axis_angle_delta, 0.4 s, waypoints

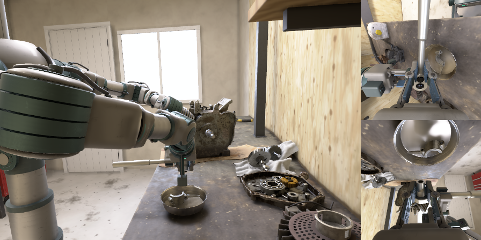R 469 87 137, 0 70 -71, -100 -5 -5, 22. L 416 102 152, 1 -70 -71, 1 71 -70, 13. Base. Camera 523 -597 404, -9 98 -17, 100 8 -5

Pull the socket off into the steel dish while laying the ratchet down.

right position: 0.0 -0.3 -0.3; rotation: 0.17 -0.68 -0.72 0.1; gripper: 1.2
left position: -0.1 0.0 0.1; rotation: -0.33 0.91 -0.26 0.4; gripper: 0.7
base: 0.0 0.0 0.0
